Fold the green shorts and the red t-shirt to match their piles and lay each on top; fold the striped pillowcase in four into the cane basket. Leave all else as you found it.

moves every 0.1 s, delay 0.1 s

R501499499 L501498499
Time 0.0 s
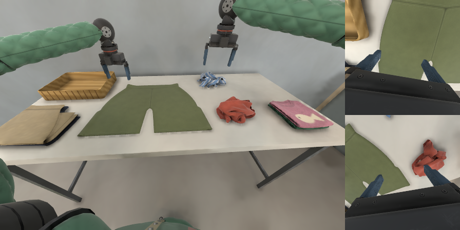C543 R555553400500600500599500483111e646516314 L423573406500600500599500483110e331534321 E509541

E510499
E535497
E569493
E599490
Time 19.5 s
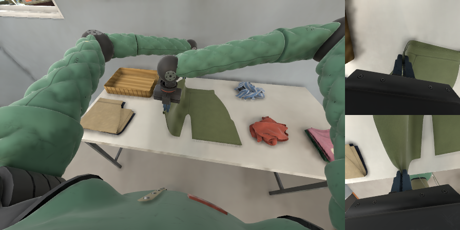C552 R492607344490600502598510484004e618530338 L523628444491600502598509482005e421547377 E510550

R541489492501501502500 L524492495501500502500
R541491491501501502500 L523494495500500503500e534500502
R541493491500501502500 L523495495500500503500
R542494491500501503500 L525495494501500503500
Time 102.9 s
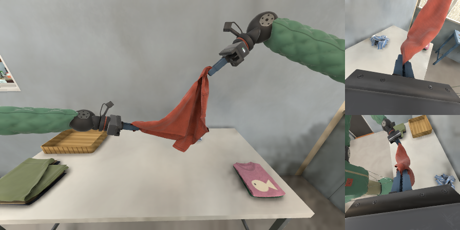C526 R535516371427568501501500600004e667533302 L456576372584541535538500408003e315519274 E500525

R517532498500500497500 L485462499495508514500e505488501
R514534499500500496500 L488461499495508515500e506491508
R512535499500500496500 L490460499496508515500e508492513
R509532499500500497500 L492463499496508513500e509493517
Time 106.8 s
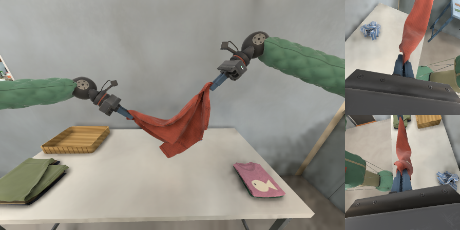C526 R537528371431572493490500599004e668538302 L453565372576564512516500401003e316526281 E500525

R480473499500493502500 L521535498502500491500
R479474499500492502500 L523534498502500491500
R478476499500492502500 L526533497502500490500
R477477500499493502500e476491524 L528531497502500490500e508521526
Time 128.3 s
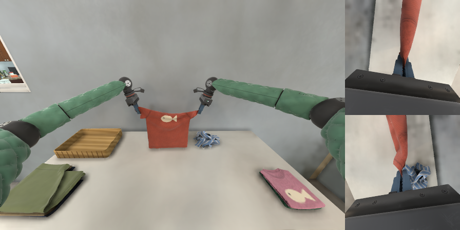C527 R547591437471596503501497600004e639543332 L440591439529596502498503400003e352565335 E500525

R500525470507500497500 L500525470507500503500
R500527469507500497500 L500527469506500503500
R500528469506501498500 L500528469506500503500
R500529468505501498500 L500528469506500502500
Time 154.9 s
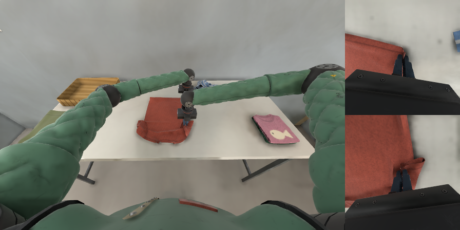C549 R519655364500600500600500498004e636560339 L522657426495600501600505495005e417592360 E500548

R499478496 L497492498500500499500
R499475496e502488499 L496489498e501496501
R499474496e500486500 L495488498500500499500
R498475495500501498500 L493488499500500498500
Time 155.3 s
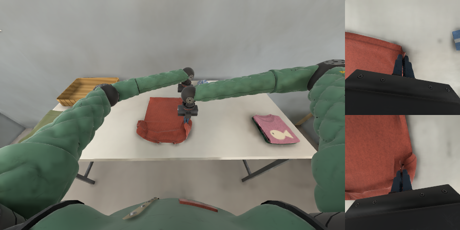C549 R520646362500600500600500498004e637556338 L521654425495600501600505495004e415591360 E500548

R496477495500502496500 L492490499499500496500
R491478494500504494500 L489491500499500495500
R486480494500504493500 L487492499500500495500
R484482495500504494500 L486493499500500495500
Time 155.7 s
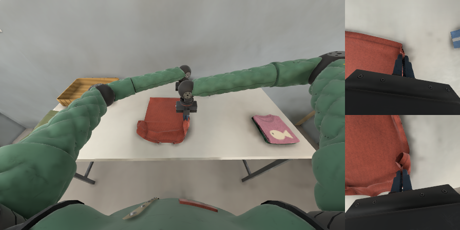C549 R517638361506600500600494494004e634550340 L518651426501600500600499495004e410591360 E500548

R484485495499503495500 L487494499500500496500
R487488495499502496500 L489495499500500497500
R490491496500502497500 L492496499500500498500
R494495498500501498500
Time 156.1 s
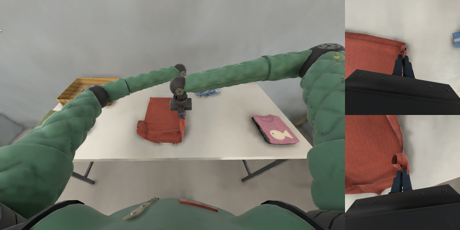C549 R512632359513599499599487491004e627546346 L513649426506600500600494495004e404592358 E500548

hold
hold
hold
hold
hold
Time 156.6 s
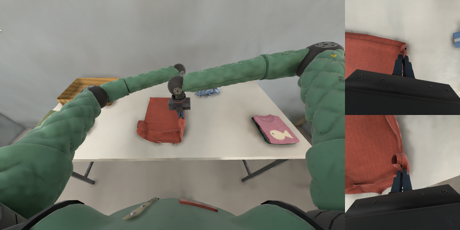C549 R511632359514599498599486490004e624545347 L513649426506600500600494495004e402592357 E500548

R494500498500501499500 L497498499500500498500
R488501498500501498500e483500509 L495499499500500497500
R482503498500501496500 L493500499500500496500
R478504497500502495500 L492500499500500495500
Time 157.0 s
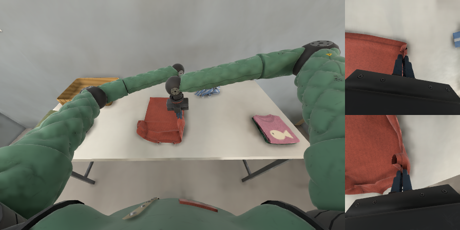C549 R508632359515599498598484489004e621544348 L512649426509600500599491495004e401592357 E500548

R477507496500502494500 L492500499500500494500
R477509497499502494500 L492501499500500494500
R478510497499502494500 L492501499500500494500e492507495
R481511497500502494500 L494502499500500494500
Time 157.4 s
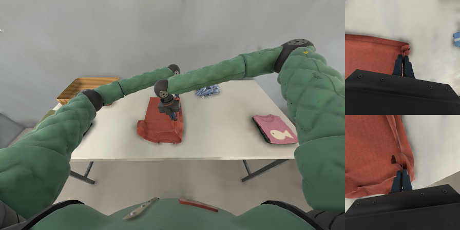C549 R499636358524597496596476487004e608545355 L509649426517599499598483495004e396595354 E500548

R483513496500502494500 L494502499500500494500
R484516496499502494500 L493503499500500494500
R485519497499502494500 L494504499500500494500
R486520497500501495500e471514508 L495505498499500494500
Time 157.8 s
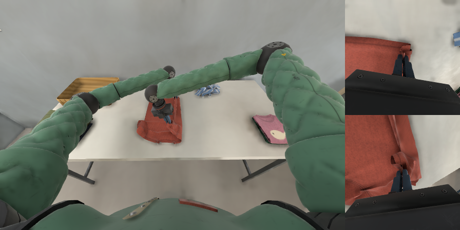C549 R492642357532594494593467484004e595548360 L506651426525597499597475495004e391597352 E500548

R489519497500501495500e474513507 L496505498500500494500
R492518497500501496500e477512505 L496504499500500495500
R495515498499501497500e485514503 L498505498500500497500e502512498
R497508499 L499500500500500498500e503504499
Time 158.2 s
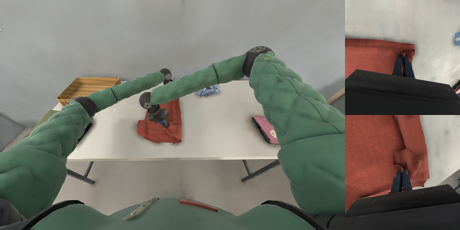C549 R488650356538592493590461483004e584552363 L504654426533595498594467495004e387601349 E500548

R499504498500500499500
R501501498
hold
hold
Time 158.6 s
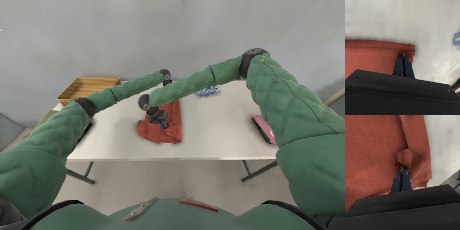C549 R487653356540591493590460483004e582555363 L504655426534594498594466495004e386602348 E500548

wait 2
L502499499
R502499500
L502499499
hold
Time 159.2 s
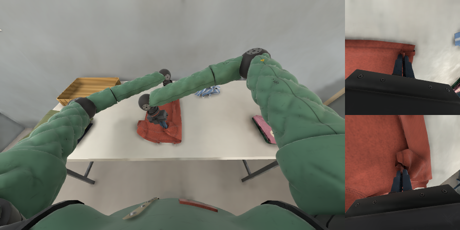C549 R487653357540591493590460483004e582555363 L504655426534594498594466495004e387602348 E500548

hold
hold
R500498499500500502505 L500499499500500501505
R498498499501500504519 L499498499500500504519
R496499499501500506500 L497498499500500506500
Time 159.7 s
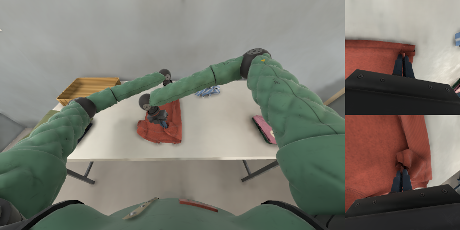C549 R487653357538592493591461483010e583555363 L504655426533595498594467495006e387602348 E500548

R493499498501500507515 L495497499501500508519
R490499499501500509500 L491498499501500509500
R486498499502500510503 L488498499500500509503
R481498499502500511500 L481498499500500509500
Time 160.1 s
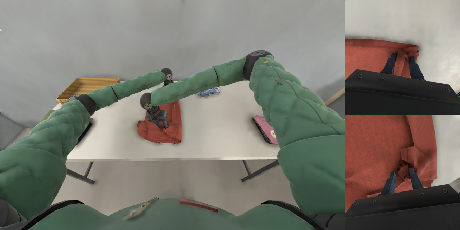C549 R483653357528596495594472482039e586556362 L501655426522598499597478495039e388599350 E500548

R478496498502500511503 L476497499501500509500
R482492499502499511500 L473495499501500508500
R488487499502498511500 L471489499500500508505e493486502
R493478500502497510500e515495497 L471478498500500508500
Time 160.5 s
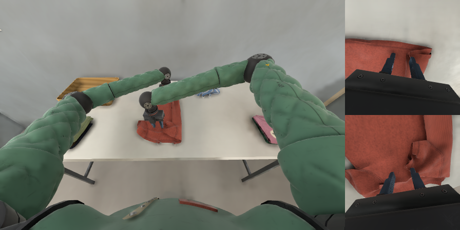C550 R476651357513599498598487483042e588559361 L491654426510599500599490495044e385595350 E500548

R496469500501496510500 L470468497500500508500
R499468501501495507500 L469467496500499506500
R503470503501495505503 L466468496500499504504e483483494
R510475507500495502500 L462473493500499502500e478486490
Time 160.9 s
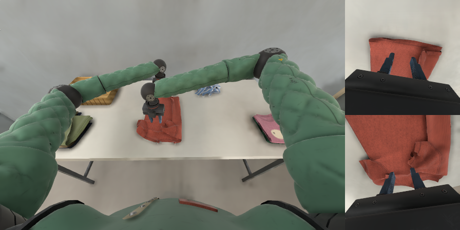C550 R474638357501600500599499489042e594554360 L478640425501600500600499495048e377586349 E500548

R517478510500495501500 L460476491500498501500e474488487
R521482511500495500500 L460480491e474492486
R522485511500496500500 L466482492499499500500e478494487
R519489510500497500500 L473486493499499500500e484496490
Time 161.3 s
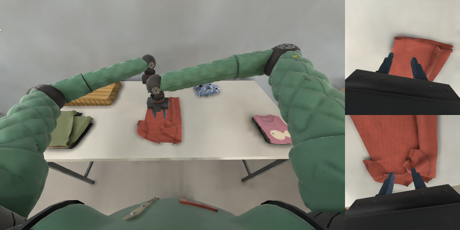C549 R481631362500600500600500496045e603549357 L461633423500600501600500497048e364581343 E500548

R515493507500498500500 L481491494500499500503
R508495503 L490495497
R503498500500499500500
hold
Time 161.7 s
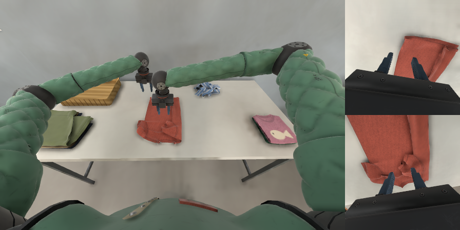C549 R486629365500600500600500498045e609547355 L454630421500600500600500498051e357579339 E500548

hold
R501498499 L501498498
hold
hold
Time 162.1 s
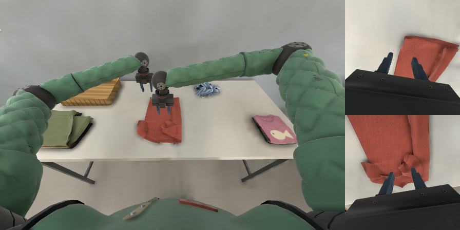C549 R486629364500600500600500499045e609547355 L454630421500600500600500498051e357579339 E500548

hold
R504499505 L489497496
R507499512 L477497491
R509499519 L463496485
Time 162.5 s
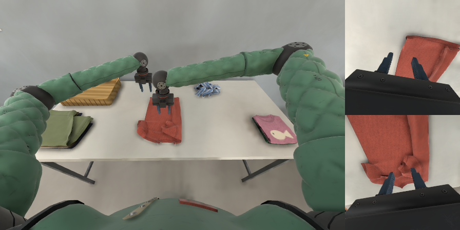C549 R486629366500600500600500499045e609547355 L451630420500600500600500498051e356579338 E500548

R510498524 L456496481500500500503
R509498529 L453496477e469495472
R507498531 L459497474499500500505
R505499533 L466497473
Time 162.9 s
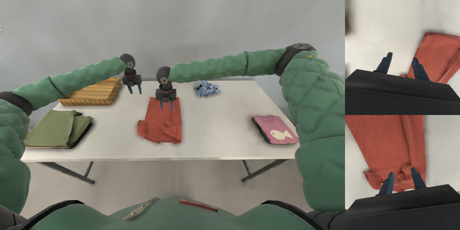C549 R490629377500600500600500499045e612548354 L433629413500600501600500499056e343578327 E500548

R503499534e490503504 L476498472
R499499535e485502506 L488499470
R495500536501500499500 L497500468
R487503537 L504502465
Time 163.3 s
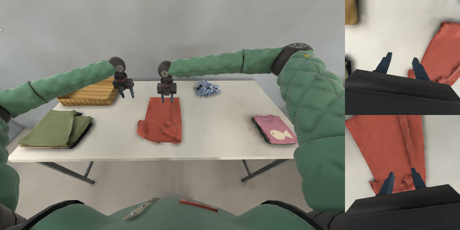C549 R491629392500600500600500499045e610548355 L424629401500600500600500498056e332576316 E500548

R478505538500500499500 L508505462500500500503
R471508540500500499500e453511515 L511507460
R467510538501500499500 L513508463500500500504
R465512535501500499500 L514509466
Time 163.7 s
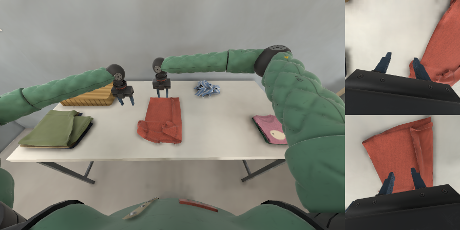C549 R481633408502600499600498499045e597551360 L427632386500600500600500498060e327577309 E500548

R466514531501500499500 L515510470
R467515527501500499500 L517509476
R467519523501500499500e446518506 L520510480e507508508
R470520518501500499500e449517504 L520511485e508508510
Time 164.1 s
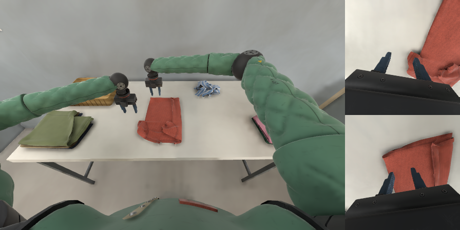C549 R467639422504600499600496499045e578557364 L434637374500600500600500498060e327580307 E500548

R474519514 L519509489e510510511
R479515510 L517507492e509509510
R486511505501500500500 L512505495
R493504502 L507502497
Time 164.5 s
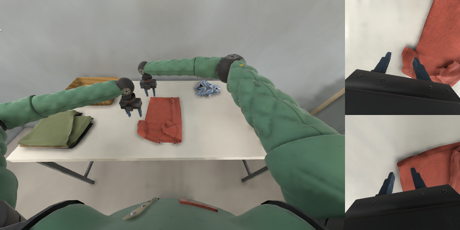C549 R457646428505600499600495499045e563561365 L441641370500600500600500498060e330582310 E500548

hold
hold
hold
R502502498500500500497 L502504499500501500497
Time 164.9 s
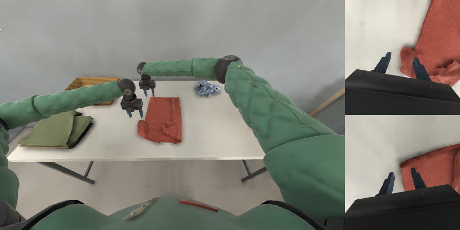C549 R456647428505600500600495499045e560562365 L441641370500600500600500498060e331582311 E500548

R503505497500500500496 L503510498500501499500
R505509496 L504517496500502498492
R505510496500500500495 L504519496500503497485
R505511496 L504520496500503497500
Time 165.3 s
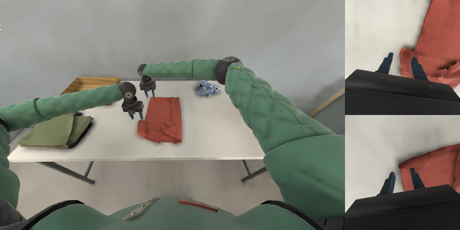C549 R457650427505600500600495499039e561563365 L442647369502600500600498496042e331584310 E500548

R503510497 L504518497500502497500
R502509498 L503516498
R501508499 L501513498500501500500
R501506499 L501509499
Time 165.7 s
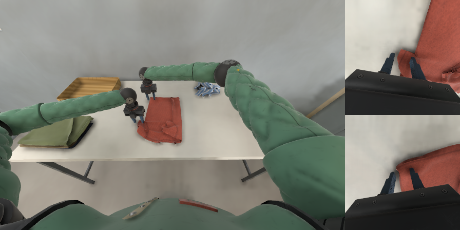C549 R458655427505600500600495499039e562566365 L443654369505600499600495494042e331588309 E500548

R501504499 L501506499
R501502499 L501503499
R501501498 L501501499
hold
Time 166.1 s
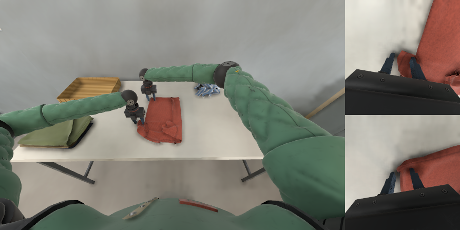C549 R458657427505600500600495499039e561568365 L443657369505600499600495493042e331590308 E500548

hold
hold
R502501499500500500493e493503499 L502501499500500500493
R504501499500500500486 L504501499500500500486
R505501499 L505501499
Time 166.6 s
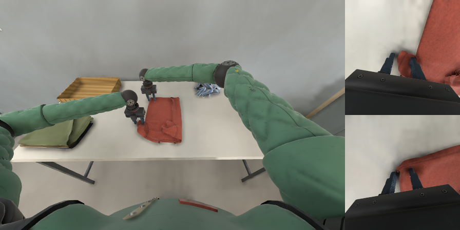C549 R458657427505600500600495499026e561567365 L443657369505600500600495493034e331590309 E500548

R505501499500500500493 L505501499500500500491
R505501499 L505501499e504500505
R504502499500500501494 L505501499500500500493
R505502499 L505501499
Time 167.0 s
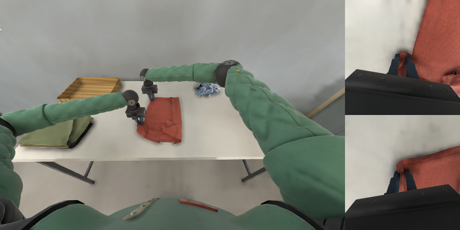C549 R459657427505600501600495499012e562567365 L446657369505600500600495493011e332590310 E500548

R505502498499500500494 L504501498500500500494
R505502498499500500494 L504502499500500500494
R504502498 L504502499
hold
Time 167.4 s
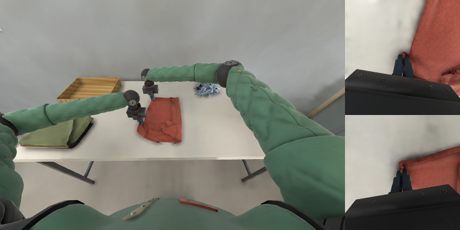C549 R461657427505600500600495499005e563567365 L447657369506600500600494493004e333590311 E500548

hold
hold
R502502499
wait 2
R502502498
hold
R502501498 L502499498500500501500
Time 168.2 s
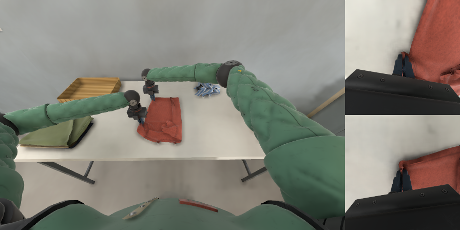C549 R461657427505600500600495499005e564567365 L447657369506600500600494493004e333590312 E500548

R502499498500500501500 L503494498
R503496498 L505487498500499502500
R505493498500500502500 L507480498500499503500
R506490499500500503500 L510477497500499504500
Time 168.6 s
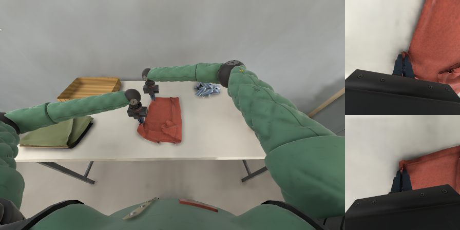C549 R462656427504600500600496499004e566567364 L448654368504600500600496494004e334590312 E500548

R507489499500501504500 L512477496500499504500
R506490498500500504500 L514479496500499504500
R507492499500500504500 L516480497500498504500
R508493499500500505500 L519482497500498504500
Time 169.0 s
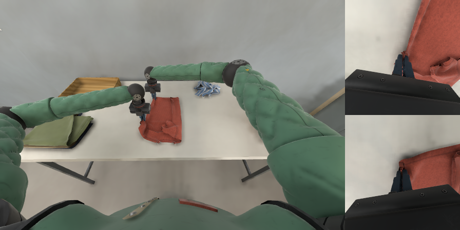C549 R464653426498600500600502499004e571566364 L453646367498600500600502495004e337588318 E500548

R509494499500500505500 L522484497500499505500
R509494499500500504500 L523486497500499505500e522498524
R509495499500500504500 L522489497500499504500e521498522
R507496498500500503500 L519492498500499503500
